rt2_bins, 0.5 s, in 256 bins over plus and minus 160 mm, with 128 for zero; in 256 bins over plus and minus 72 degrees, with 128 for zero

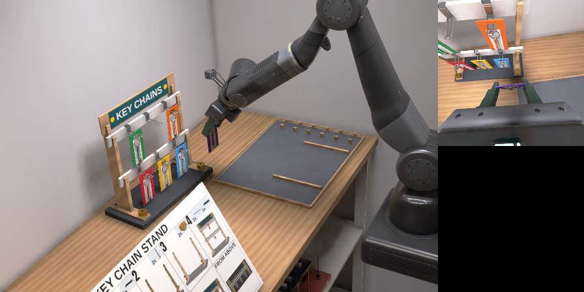R 667 0 210, 55 -4 -83, -7 -100 1, 51. Base. Camera -242 1352 1107, 47 -72 -51, -86 -51 -8

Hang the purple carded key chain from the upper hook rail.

0 180 205 144 129 128 127 160 128 128 128
